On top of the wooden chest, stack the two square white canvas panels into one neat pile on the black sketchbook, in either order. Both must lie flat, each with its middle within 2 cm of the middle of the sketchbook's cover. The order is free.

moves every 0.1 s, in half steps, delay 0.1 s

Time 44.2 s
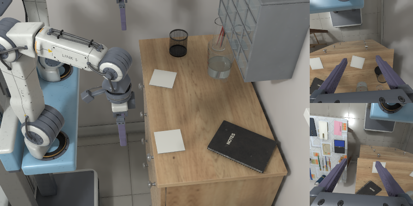C547 R469719429500600500490500599080e399654452 L462719563500600500490500599080e392654542

hold
R501502502500502500500 L503502497498502499500
R503506503498506499500 L509506490496506499500
R508514509496512501500 L521514479492512498500
R511522514492518500500 L533522466489520495500
R515530521490524499500 L545530455483528493500
R515536525490530499500 L554538445479532492500
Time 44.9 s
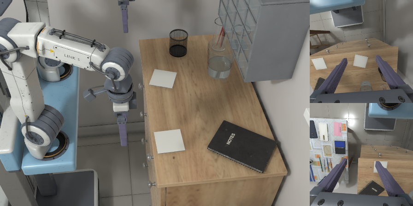C547 R470721430500600497496503600080e400654452 L466721560501600496496504600080e394654543

R517540528488534497500 L560542438478536489500
R519544528488534497500 L564544433478536489500
R518546530487534496500 L562544431479536487500
R518548530487536494492 L562546431479536487492
R516548532488536492500 L561548428479536486500
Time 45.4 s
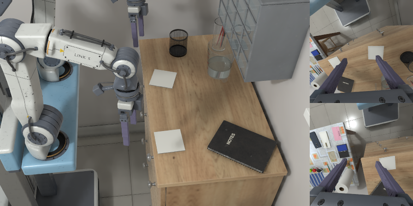C547 R474730436500599488521512597080e402654451 L479730546505598479524519595080e405655545

R516548532488536492491 L561548428479536486492
R515550534488536492500 L561548426480536484500
R515552534488538492491 L560550424480536484492
R511552533486538490500 L559550421480534484500
R511554533487538488492 L559552421480534482492
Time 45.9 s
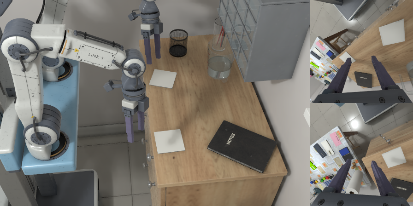C547 R478741444501597478548519586055e409654451 L493741530507592462552529580056e419658546

R511554534487536486500 L559552419481534480500
R510556536487538486494 L557554419481534480494
R508558536487538486500 L558556417482534478500
R508558536487538486500 L556558416482532478500
R506560535486538483500 L557560415482532476500
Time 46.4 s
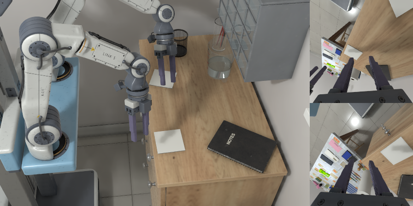C547 R480754452502594467572522566041e419655455 L506753512507585447575530558042e436665544

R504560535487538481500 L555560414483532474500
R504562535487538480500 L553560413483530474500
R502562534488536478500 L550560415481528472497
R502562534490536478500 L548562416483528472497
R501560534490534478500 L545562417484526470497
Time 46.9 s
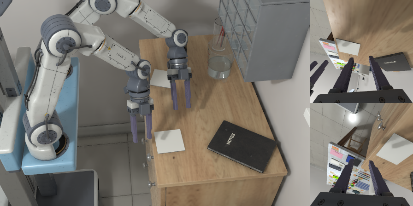C547 R481768459504590456590515540041e431660464 L518767492508575434592520534042e452678538

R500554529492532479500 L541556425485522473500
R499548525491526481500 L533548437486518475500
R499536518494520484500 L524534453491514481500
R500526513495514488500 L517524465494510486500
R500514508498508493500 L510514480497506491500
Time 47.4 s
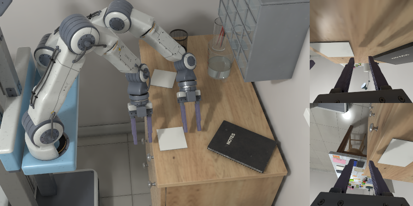C547 R481780466507585449598503518041e440666475 L527779476510566425599504516039e463692532

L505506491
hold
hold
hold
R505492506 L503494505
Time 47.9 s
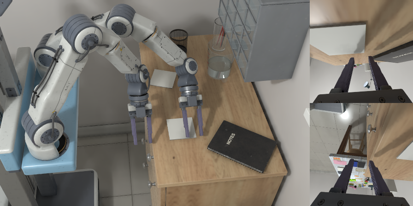C547 R481781467507585447599500514041e441668476 L528781474510564424599500514039e464695531

R513486514502500499500 L509488513498500499488
R526484533506500500500 L521484529
R536488546510500501500 L529488544498502499487
R543500552512502501500 L533498551500502500500
R540510549512502501500 L531510549
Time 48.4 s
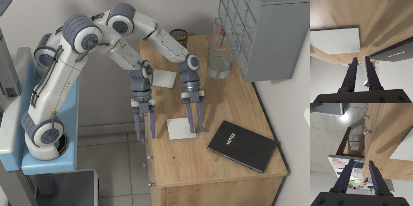C547 R485779471507586450599500514041e442668477 L531779478510564424599500513020e465695534

R530516538510502501500 L523514536502500501500
R519514527508500502500 L514514525
R509510513
R503504505502500501500 L503504505
R500502500
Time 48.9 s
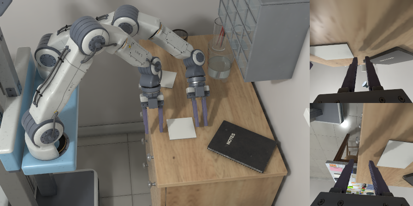C547 R491782479505590456599500513041e446671479 L535781486510564424599500513020e468700538

hold
hold
R513510512500502500500 L504510507500504500500
R524520524500504500500 L506520516
R531520524500504500500 L500520515500504500500
R525512514 L488512507
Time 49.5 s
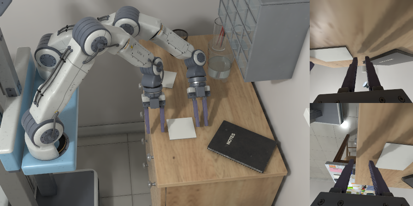C547 R493783481505590456599500512041e448673481 L536783487509564424599500511020e469702539

R519504506 L482502499
R516500503 L484500497
R510490501 L490490497
R508478500 L490480497
R508460502 L492464498
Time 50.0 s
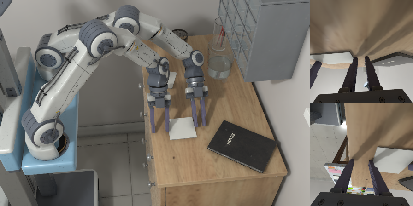C547 R497785483504590456599501510040e451676482 L534784488509564424599499511019e468701539

R506450502 L492452498
R506458502 L492462498
hold
hold
hold
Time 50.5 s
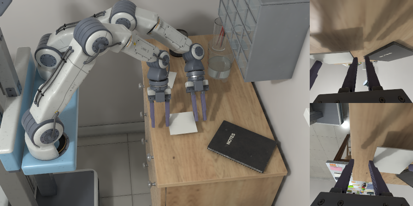C547 R497777483503590456599501510040e448673480 L534776488510564424599499511019e466696539

R518496495501496496500 L501500496499498504500
R531498486501490496500 L514502494499492504500
R554498472501480496500 L536502490499484502500
R574498461501470498500 L554502487499476502500
R596496449501462498500 L571500486499466502500
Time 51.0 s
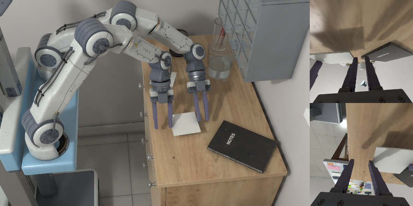C547 R501777481506590456599501515040e449673479 L538776488513564425599499517019e467697539

R611496443501458496500 L582502485499460502500
R618496439501456496500 L584500483499458502500
R621498438501454496500 L582502483499458502500
R620496440501454496500 L578500481499456502500
R619496441503452497500 L575502480498456501500
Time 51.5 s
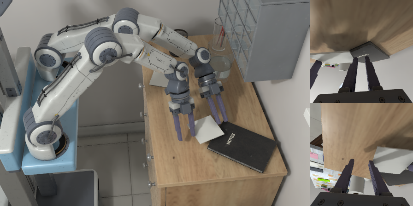C547 R523777468518590460590502544040e457676471 L556776485535564432589499545019e469702535

R616496445501452496500 L571502479498456501500
R614498446501454496500 L567504478499458502500
R610500451501454496500 L561502478499458502500
R605500454501454496500 L554504479499458502500
R590508464502460494500 L543510481498462499500
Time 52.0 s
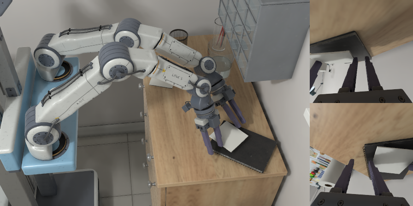C547 R547777454530590469570502572040e466683462 L573776482555565448569499572019e470708528

R573516472501466496500 L530520482498468499500
R548522485503476497500 L519526485498480499500
R529524494 L510526486498488501500
R514516502 L503518490
R509506505501496496500
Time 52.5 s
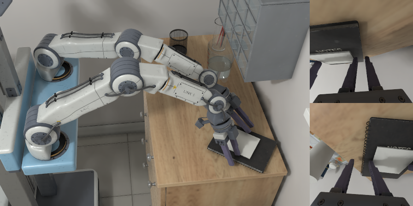C547 R561781448536590477552501585040e473691457 L580780480566564461551499586019e471715523

hold
hold
R503502505
L496502493
R500500500 L499500496
R497498495 L502498501
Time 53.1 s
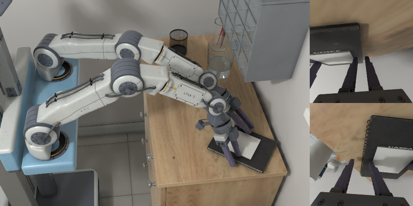C547 R562782447538590477551500586040e473691456 L581781480567564462550500587019e471715522

R493494489 L506494508
R489490486 L508490517
R489484495 L503480524
R487478509 L493472529501502502500
R480466532500498500500 L476458547503502505500
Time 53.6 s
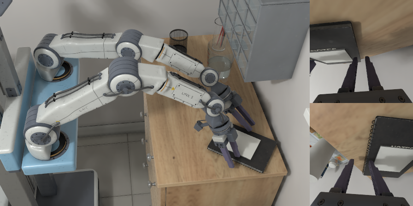C547 R560780446538590478551500586041e471689455 L581779483566564461551500586020e472715524

R470458552 L461450568504500507500
R460460572499496502500 L447454589503498509500
R450468583499494504500 L436466596502498513500
R444478590501494504500 L430482602502498513500
R440484591501492504500 L426490603504498514505
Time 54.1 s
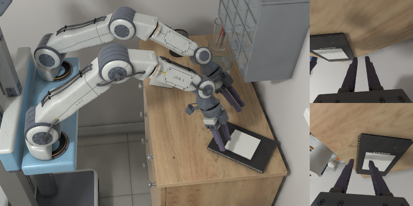C547 R552772460538590479548501588041e465682461 L571770500561570463550502586020e466698532

R437492592500492506500 L424498603502496513500
R437496594500492506500 L422500602502494513504
R437498594500492506500 L422502602503494511500
R435496593503492505500 L422502600503494509505
R435498593503492505500 L422502600504492507500
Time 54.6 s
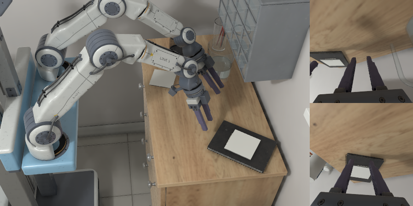C547 R538770481536592481543502590041e457676470 L554769523556575466547504588034e457683543

R433500593503492503500 L421504600504492507504
R434502591501490502500 L421504600505490506500
R434502591501490502500 L421506600505490506500
R432504590501490502500 L419506597507490504500
R429508592503490503500 L417508596507488504500
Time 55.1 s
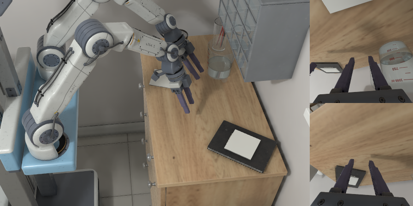C547 R523770502535592485536502593041e449673478 L536770546555579473540504591038e447673552

R427514591504490501500 L417514596507488506500
R427518591504490501500 L418520595507486506500
R428528587503490503500 L421530591507486506500
R429534583503490503500 L423536586507486506500
R437540571503492503500 L435540572504488507500
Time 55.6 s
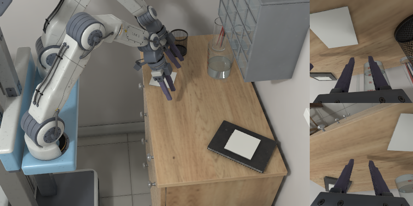C547 R507774522535593489529500596041e442672486 L518774567555582482531500595038e437668559

R448540556501492502500 L448538557502488507500
R464532537501494502500 L465532540502492507500
R474524524 L476526524500494506500
R486512513499498502500 L488514513
hold
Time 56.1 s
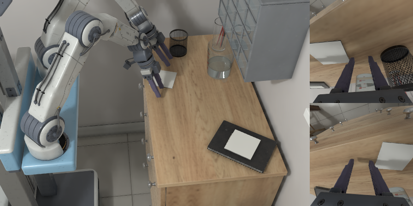C547 R497782532534594492524500597041e440675493 L508781578552585487524500597038e436669565

hold
hold
R501512504 L499510496
R503520509 L498520491
R504520516 L496522484
R505512518 L495512482
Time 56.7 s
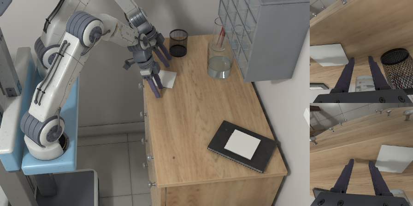C547 R497784533533594491524500597041e440677495 L508783578551585487524501597038e437670566

R505504518 L495504482
R504502514 L497500482501500498500
R505500506500502494500 L503500482500502494500
R507500496498506487500 L511500478497506489503
R513500485496510480500 L520500466493512481503
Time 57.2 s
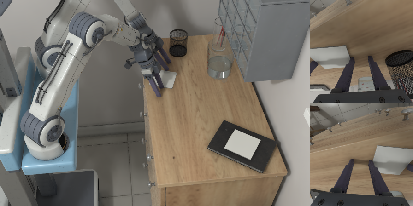C547 R498785536534594491524501597040e441679497 L507785575553584488524499597037e438670565

R518498476495512475500 L529500459490516476500
R521498473493514473500 L533500453489516474500
R523498473494514471500 L535500452489516474500
R522500475492514471500 L533500453489518474500
R522498473491514472500 L533500451488518476500
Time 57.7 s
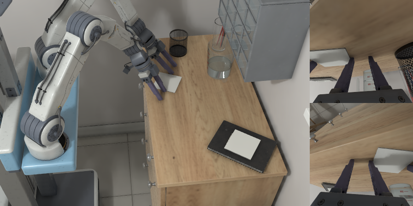C547 R500785530547586482533501594040e439679499 L514784568564573479532499595039e441673566

R522500473493514481500 L533500451491518483500
R522498473497514489500 L535500452494518492500
R522490473499514496500 L533492451497518497500
R522480475501514498500 L531482453498516499500
R518468480502512499500 L526470460498514499500
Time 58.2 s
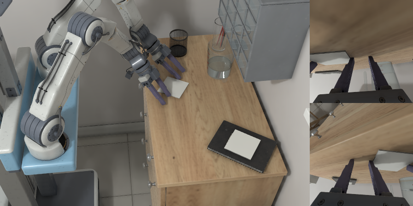C547 R504784523555579472544501590040e440681500 L522784559569564467543499590039e447677566

R517460484502510499500 L523462465498512501500
R513462491502508499500 L514466473498510501500
R509470497 L508474479498508501500
R506480500 L502486486
hold
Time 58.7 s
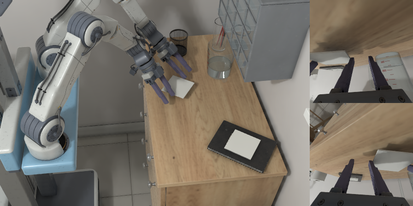C547 R507778518552579468551501586040e440678497 L527777553567564463549499587039e446675563

hold
hold
R511498499 L505500485
R520498487502500499500 L516500473
R536498469 L532500455498504499500
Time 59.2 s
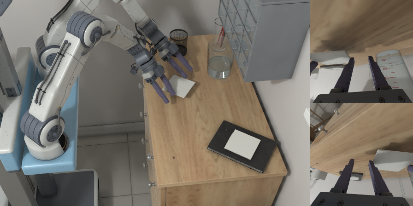C547 R508777517552579468551501586040e440677496 L528776552566564462550499587039e446675562

R551496455502502499500 L547500439498506499500
R566496438 L563500423
R576496427502502499500 L572500411499506502500
R580496419502502499500 L579500402499506502500
R581496416 L579500400
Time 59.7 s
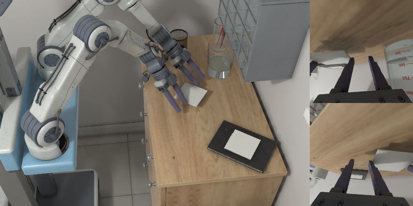C547 R520777504551579466553501585040e446677490 L541776538565564461552499585039e452678555

R582496414502502499500 L578500400498504499500
R582496414 L576498397498504499500
R581496411 L574498397
R579496409 L573500394
R578496406 L571500394
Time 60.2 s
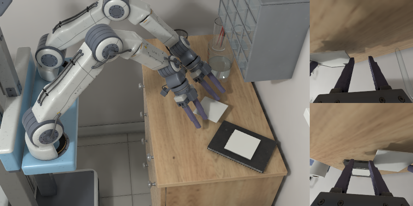C547 R537776484550579465555502583040e455679480 L559776518565565460554499584039e460687544

R576496406 L567500393
R570498410501496496500 L562500397498500499500
R563498414 L556500402
R557498421503494497500 L548500408498498501500
R551500425 L542502414
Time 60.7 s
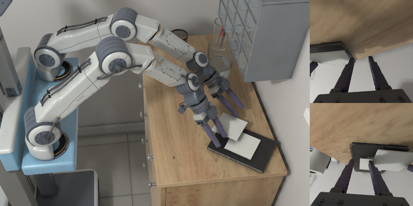C547 R552776463551579466554501584040e463682469 L574776497565564460553499585039e467699533

R546506434502496499500 L535508423498498501500
R539512445501496498500 L528516433
R528518462 L519522451498500499500
R516518480 L510524467
R508514494 L502516480
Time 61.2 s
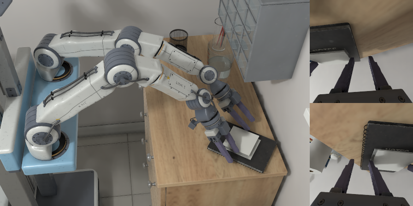C547 R560779449552579467553501585040e468686461 L581779484566564461551499586039e471713525

hold
R503502503502498499500 L497502491
hold
hold
R500500500 L499502496
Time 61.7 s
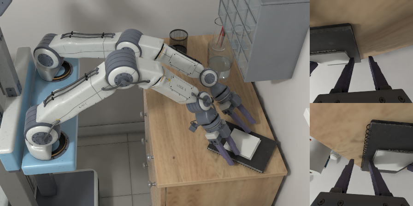C547 R561780448552579468552501585040e469687460 L581780483566564461551499586039e472715524

R497500495 L504500501
R493496489 L506496508
R490490485 L508492515
R485484487500498500500 L501486517498500499500
R479480494500496500500 L492482514496500499500
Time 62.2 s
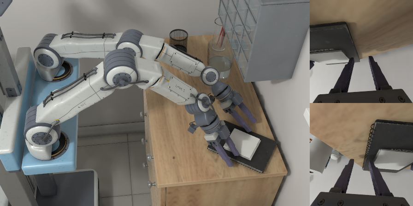C547 R560779446553579468552500586041e468685459 L582779484566564460552500585040e472716525

R468470497500494500500 L477470516494498498500
R454460499499492502517 L463460520493494496518
R442454498499490502500 L449454525495492496500
R438452498499488502530 L437456529499488498537
R434456499501488502500 L430456533500486500500
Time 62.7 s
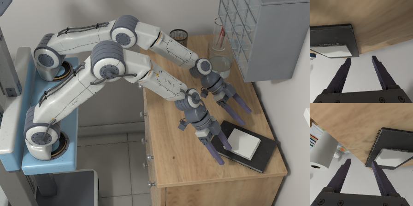C547 R550772446554579471546500589073e460677457 L575772488568561460549502587072e468703527

R434456499500488500503 L423458536501486502503
R434460499500488500500 L418460536503486503500
R435462500500488500500 L416462536505486504500
R444466500500490500500 L424466532505488504500
R452472500500492500500 L434472526505488504500
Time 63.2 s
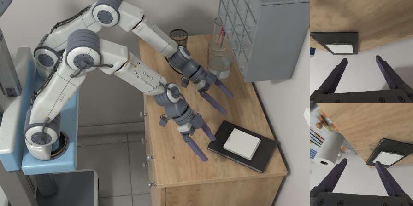C547 R536762445557579477538500593080e445665455 L558762496572562469539501592080e455682529

R466480501500494500500 L453482519503492503500
R477488500 L467488511
R490494499500498500500 L481494507501498502500
hold
R498498499
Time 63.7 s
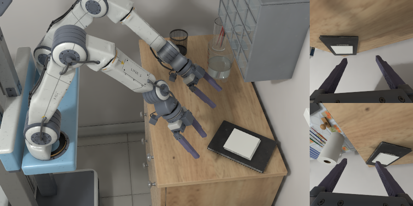C547 R530759445558579479534500594080e437661454 L549758500572564474535500594080e446674530

hold
hold
R500500500
hold
hold
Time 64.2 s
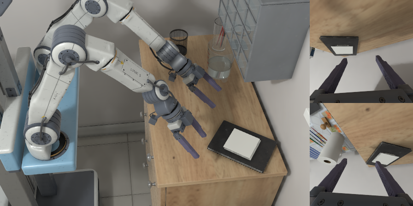C547 R530758445558579479534500594080e437661454 L549758500572565474534500594080e446673530

hold
hold
hold
hold
hold
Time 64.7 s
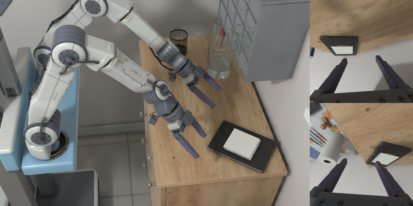C547 R530758445558579479534500594080e437661454 L549758500572565474534500594080e446673530

done
